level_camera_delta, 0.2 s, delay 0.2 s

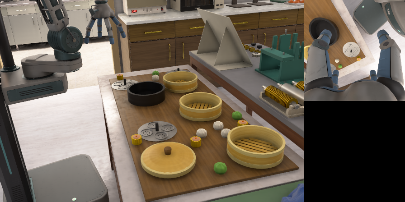R -240 295 1405, 0 100 0, -45 0 89, 160, tips 0 -93 158, 93 0 158, 0 93 158, -93 0 158. Base. Camera 1306, -2 42 91, 100 5 0

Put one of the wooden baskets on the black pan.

R500500500 B550496395
